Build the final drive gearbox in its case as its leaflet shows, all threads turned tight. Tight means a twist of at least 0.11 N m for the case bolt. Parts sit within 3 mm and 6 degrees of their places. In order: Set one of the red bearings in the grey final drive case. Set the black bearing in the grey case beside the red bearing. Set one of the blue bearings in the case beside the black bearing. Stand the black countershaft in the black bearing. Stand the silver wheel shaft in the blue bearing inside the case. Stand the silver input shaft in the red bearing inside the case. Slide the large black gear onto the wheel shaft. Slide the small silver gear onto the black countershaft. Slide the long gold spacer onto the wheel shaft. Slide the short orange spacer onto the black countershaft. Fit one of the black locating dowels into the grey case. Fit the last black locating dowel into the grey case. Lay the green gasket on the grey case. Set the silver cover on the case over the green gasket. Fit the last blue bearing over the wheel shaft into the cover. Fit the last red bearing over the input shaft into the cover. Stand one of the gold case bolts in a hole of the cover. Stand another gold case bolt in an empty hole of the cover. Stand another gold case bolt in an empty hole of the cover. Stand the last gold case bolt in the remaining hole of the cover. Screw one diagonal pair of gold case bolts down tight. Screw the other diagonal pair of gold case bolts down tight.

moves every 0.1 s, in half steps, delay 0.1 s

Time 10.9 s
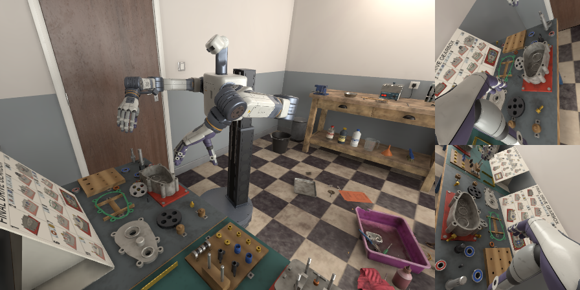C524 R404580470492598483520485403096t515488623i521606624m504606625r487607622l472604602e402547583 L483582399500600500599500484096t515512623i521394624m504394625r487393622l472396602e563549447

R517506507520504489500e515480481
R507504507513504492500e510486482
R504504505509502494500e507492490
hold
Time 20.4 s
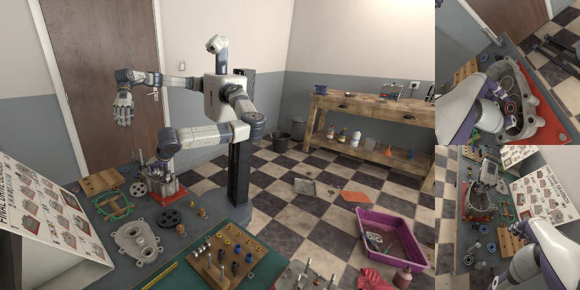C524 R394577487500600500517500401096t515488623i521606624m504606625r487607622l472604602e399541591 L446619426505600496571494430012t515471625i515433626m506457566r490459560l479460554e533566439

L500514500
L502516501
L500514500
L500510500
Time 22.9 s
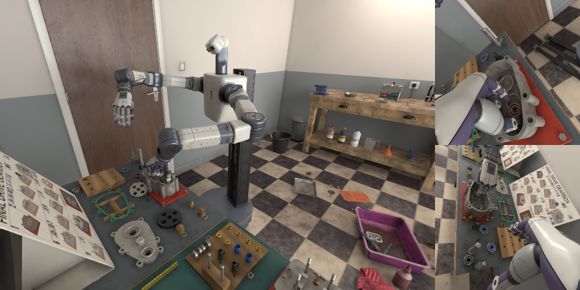C524 R394577487500600500517500401096t515488623i521606624m504606625r487607622l472604602e399541591 L446619426504600496571494430019t515476625i515429626m506457573r490460566l478461559e533566439

L499500502
L499500502500502500500t500488500i501513500e498494499
L496500502497506498500t501492498i501509498l500500499
L496500502495508497500t500495499i500506499l500501500
L495502507496508495500t500496500i500504500m500500501
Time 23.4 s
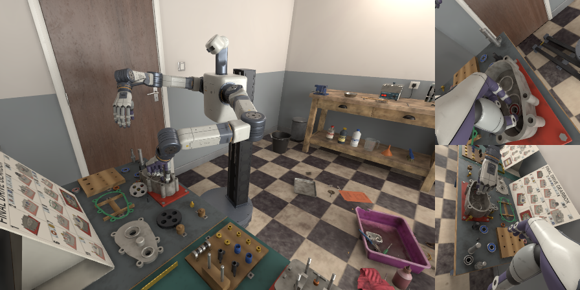C524 R394577487500600500517500401096t515488623i521606624m504606625r487607622l472604602e399541590 L446619426505600495570493429007t515469625i516438626m506457574r490460566l479461560e533566439

L495502507498508496500t500500501i500502501
L497502505495508497500t500498500i500504500
L497502505495508497500t500495499i501506498l500499500
L497502505495508497500t501486496i502515495m500500497r500500498l500499498
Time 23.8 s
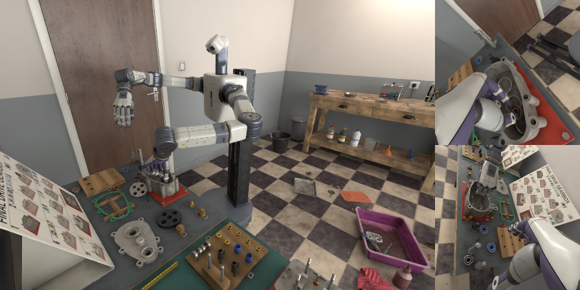C524 R394577487500600500517500401096t515488623i521606624m504606625r487607622l472604602e399541590 L445619427507599491564488424003t515467624i516442626m506457574r490460566l479462560e530566438

L495502504495508497500t500498499i500503499m500499500r499500500l500499500
L495502504495508497500t501494498i501505498m500500498r500500498l500500498
L497500505497506498500t500503502i499493502m500500502r500500501l500500501
Li499494502m500500501
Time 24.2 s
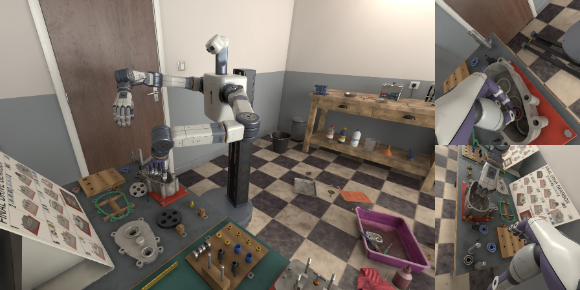C524 R394577487500600500517500401096t515488623i521606624m504606625r487607622l472604602e399541590 L444620428509599487560484421000t516461623i517448623m506457573r490460565l478461558e528567438

hold
hold
hold
L501506498
L501510498
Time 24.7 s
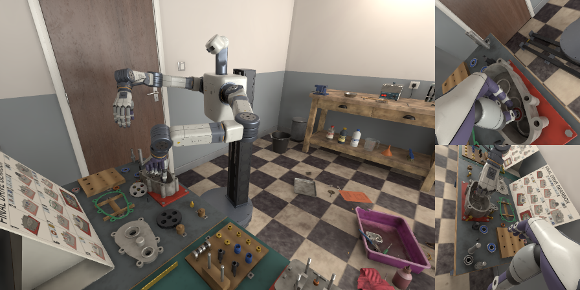C524 R394577487500600500517500401096t515488623i521606624m504606625r487607622l472604602e399541590 L444619428509599487559484421000t515464625i516443625m506456574r490460566l478461560e528567438

L501512498
L500512500
L500510500
L500512500501500498500
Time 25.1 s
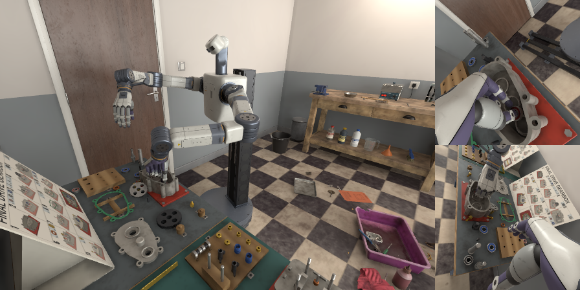C524 R394577487500600500517500401096t515488623i521606624m504606625r487607622l472604602e399541590 L444621428509599487559484421000t515464625i516443625m506456574r490460566l478461560e528567438

L503512495t500500499
L510512490
L513512485
L517510482t500502501
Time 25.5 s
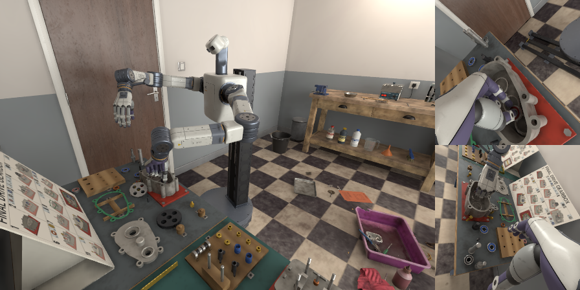C524 R394577488500600500516500401096t515488623i521606624m504606625r487607622l472604602e399541591 L445622427509599487559484421000t515462624i516442626m506456574r490460566l478461560e528567438

L517510482t500503501
L516510484
L512510486
L507510490t501503501i500501500
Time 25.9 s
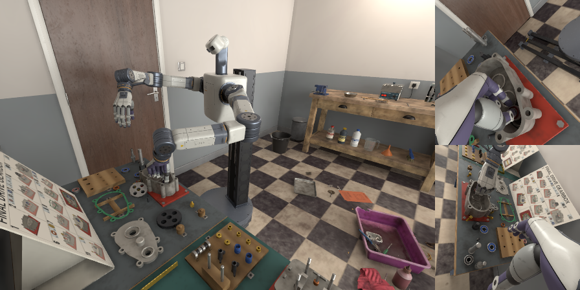C524 R394577488500600500516500401096t515488623i521606624m504606625r487607622l472604602e399541591 L447622425509599487559484421000t514464624i516442626m506456574r490460566l478461560e529567438

L503506495t501501501
L501508498
L501510498t501499500i500502499
L501512498t502498500
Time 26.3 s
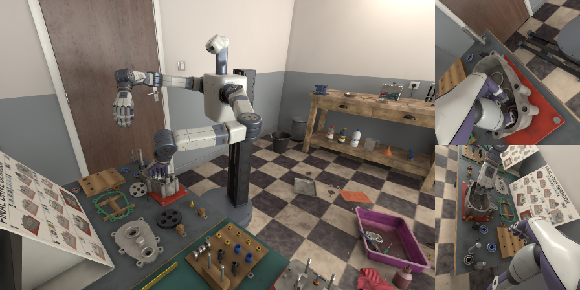C524 R394577488500600500516500401096t515488623i521606624m504606625r487607622l472604602e399541590 L448622424510599487559484421003t514467625i516441626m506456574r490460566l478461560e529567438

L502514497
L502512497t502497500
L502506497
L501498498t502496499
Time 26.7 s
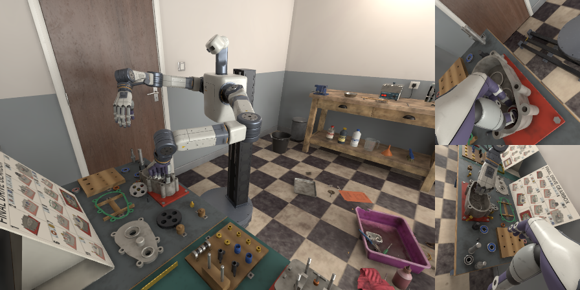C524 R394577488500600500517500401096t515488623i521606624m504606625r487607622l472604602e399541590 L448622424510599487559484421003t514467625i516442625m506456574r490460566l478461560e529567438

L501488498i500502500
L501480498t502496499
Lt500499500
L502494501t499501500i500499500
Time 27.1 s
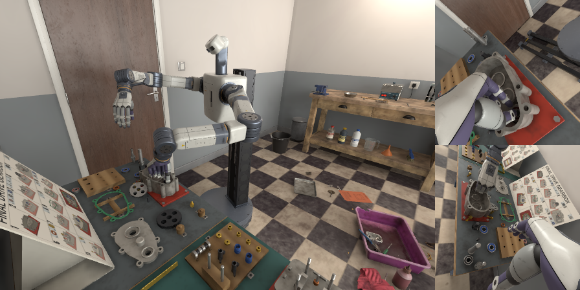C524 R394577487500600500517500401096t515488623i521606624m504606625r487607622l472604602e399541590 L448620423510599487559484421000t516463624i516443625m506456574r490460566l478461560e530566438

hold
hold
hold
hold
R504496527 Lt500512500i499488500
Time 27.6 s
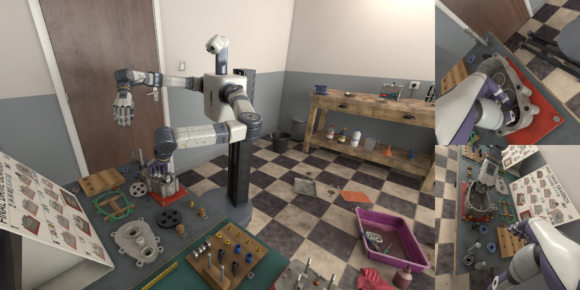C524 R394577487500600500517500401096t515488623i521606624m504606625r487607622l472604602e399541590 L448620423510599487559484421000t515464624i516442625m506456574r490460566l478461560e530566438

R507492553 Lt500518500i499482500
R508488581
R512486593
R512490593 Lt499508500
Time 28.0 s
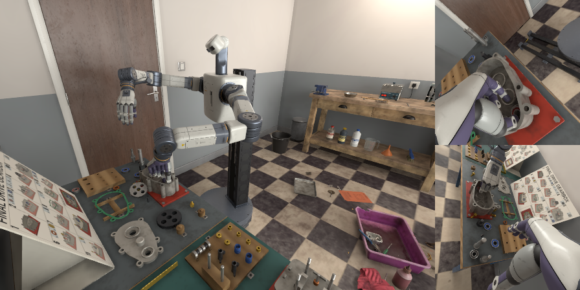C524 R395576497500600500517500401096t515488623i521606624m504606625r487607622l472604602e395541601 L448620424510599488559484421019t516475624i515427626m506456574r490460566l478461560e530566438

R513496579e489496580 L502500497t499508500
R509510557e494498562 Lt499509500
R507518536e496508541 L502498497t499510501
R503518517e498508521 L503484495t499511501
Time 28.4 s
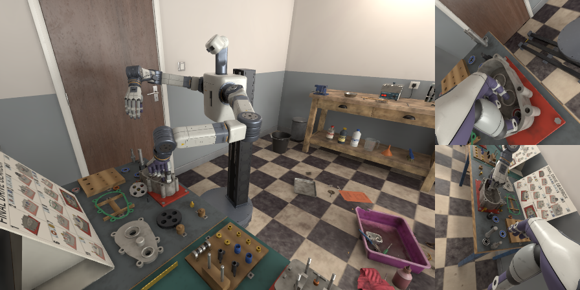C524 R397576515500600499516499401096t515488623i521606624m504606625r487607622l472604602e392541619 L448619424510599488559484421022t515477623i515424625m506456574r490460566l478461560e530566438

Re499502504 L499466497500504500500
R501500498 L489448512502514501500t500510501
L476438532503526502500
L459440557503534502500t500499500
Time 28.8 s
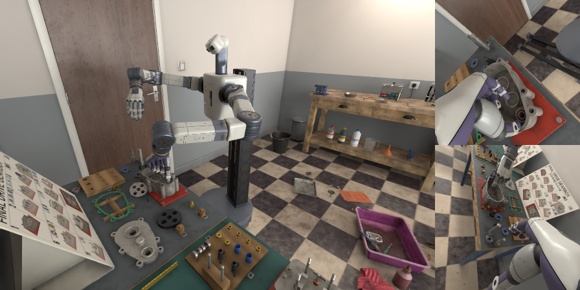C524 R397577516500600500517500401096t515488623i521606624m504606625r487607622l472604602e392541620 L447613425509599487556485418031t514486624i515424625m506456574r490460566l478461560e528565438

L446444572503538502500t500495500e437490500
L441450579504538501500t500494500e429494505
L440454580504540501500e421494509
L440460580504540501500
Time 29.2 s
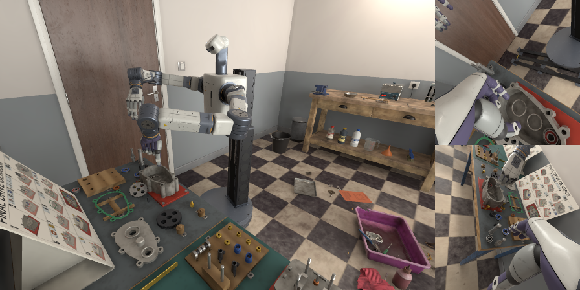C524 R397577516500600500517500401096t515488623i521606624m504606625r487607622l472604602e392542620 L437601439504599488533488406029t515484625i515424625m506456574r490460566l478461560e516564438

L439460582504540501500
L438462584506540499500
L439462582506540499500
L438464584504540501500e404480538
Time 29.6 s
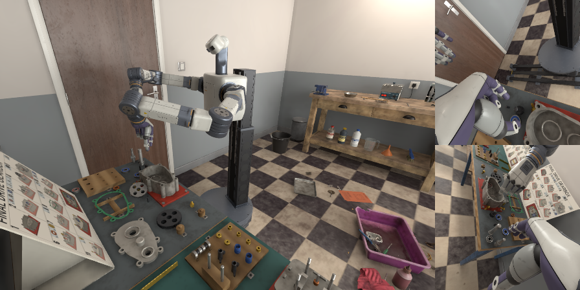C524 R397577516500600500517500401096t515488623i521606624m504606625r487607622l472604602e392542620 L424593455501600491504491401027t515482625i515424625m506456574r490460566l478461560e498563442

L438468584504540501500e413466542
L438488584506540499500e413468549
L439514582506540499500e419476554
L448552569504538498500e428502555
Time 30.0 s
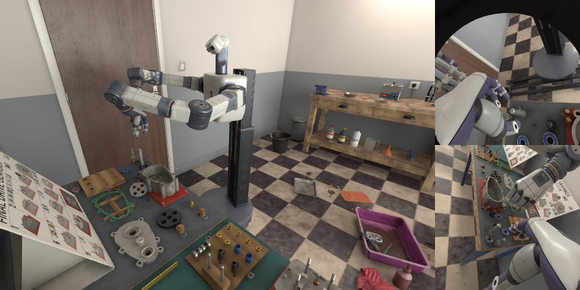C524 R397577516500600500517500401096t515488623i521606624m504606625r487607622l472604602e392541620 L411587473499600494475494403027t515482625i515424625m506456574r490460566l478461560e479557450

L459576552503538499500e438522552
L473598535504540498500e453534548
L484600520504538498500
L490590510503534499500
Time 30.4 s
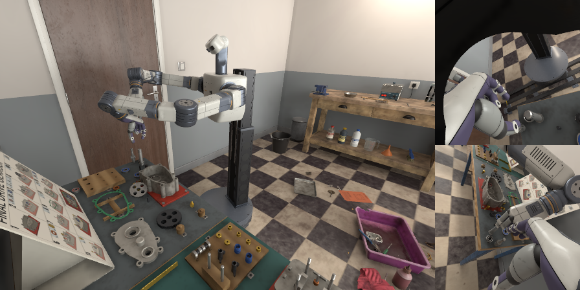C524 R397578516500600500517500401096t515488623i521606624m504606625r487607622l472604602e392542620 L401601485499600498449498414027t515482625i515424625m506456574r490460566l478461560e465560461

L495580507503528499500
L499566502503522499500
L500550500501514498500
L500526500500508500500
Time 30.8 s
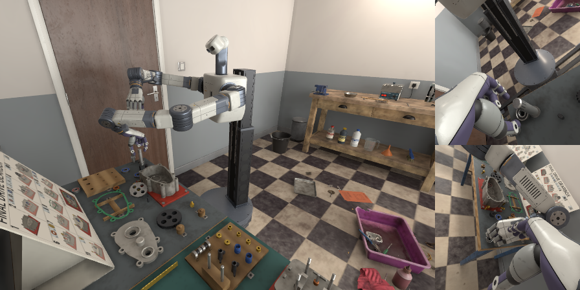C524 R397577516500600500517500401096t515488623i521606624m504606625r487607622l472604602e392542620 L400620486500600500431500428027t515482625i515424625m506456574r490460566l478461560e459568469

hold
hold
hold
hold
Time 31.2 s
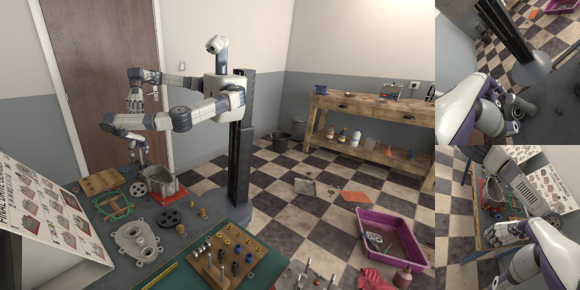C524 R397577516500600500517500401096t515488623i521606624m504606625r487607622l472604602e392542620 L400622486500600500429500429027t515482625i515424625m506456574r490460566l478461560e459569469

L497514501
L497528501
L499532502
L499528502
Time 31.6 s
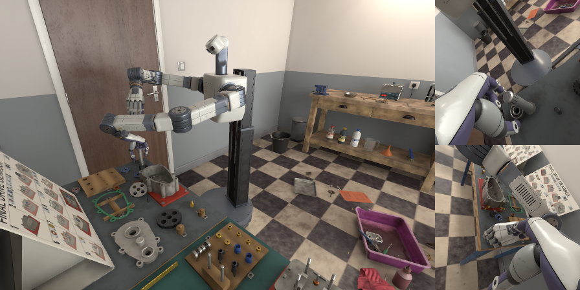C524 R397577516500600500517500401096t515488623i521606624m504606625r487607622l472604602e392542620 L400624486500600500429500429027t515482625i515424625m506456574r490460566l478461560e459570470

L499522502
L499516502
L500508500
hold
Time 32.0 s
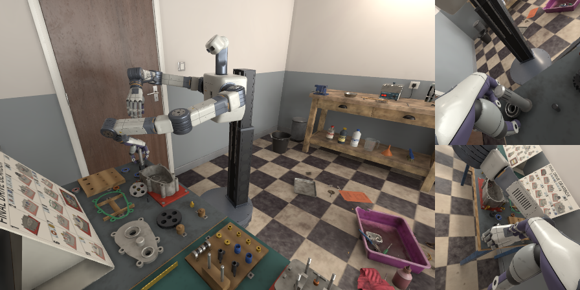C524 R397577516500600500517500401096t515488623i521606624m504606625r487607622l472604602e392542620 L400629487500600500429500429027t515482625i515424625m506456574r490460566l478461560e458572472

hold
hold
Lt500495500i500505500
hold
Li500505500
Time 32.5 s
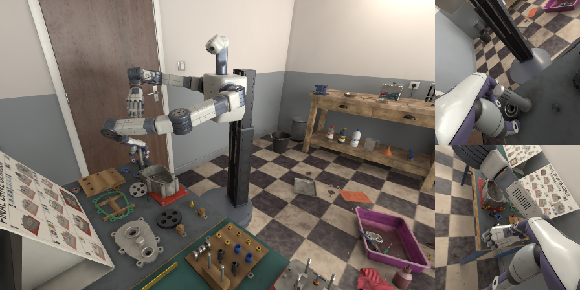C524 R397577516500600500517500401096t515488623i521606624m504606625r487607622l472604602e392542620 L400629486500600500429500429025t515481625i515427625m506456574r490460566l478461560e458572472

L500502500t501494500i500505500
Lt501494500i500505500
Lt500493500i500506500
Lt500493499i500506500
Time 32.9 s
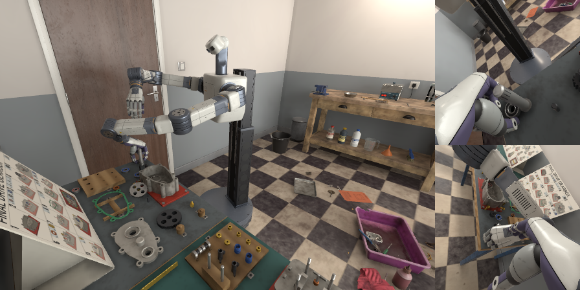C524 R397577516500600500517500401096t515488623i521606624m504606625r487607622l472604602e392542620 L400629486500600500429500429018t515477625i515432626m506457574r490460566l478461560e458572472

Lt500495499i500503499
Lt501491498i501507498m500500498r500500498l501500498
Lm500500497r500500497
L500500500500498500500t501491498i501508498m500500497l501500497
L500484500500496500500m500500497r500500497
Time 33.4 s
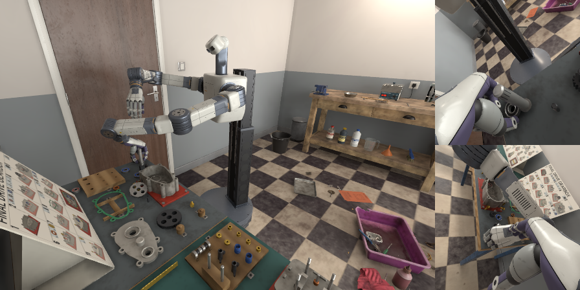C524 R397577516500600500517500401096t515488623i521606624m504606625r487607622l472604602e392542620 L400629486500600500429500429016t515475625i515433626m507456572r490460564l479461558e458572471

L500462500500492500500t501492499i501507499m500500497r500500497l500500498e507480486
L501434498500486500500t500494499i500506499m500500497l500500498e514468476
L503416495500478500500i501506499r500499498l500499498e517460468
L508404488499472502500l500499499
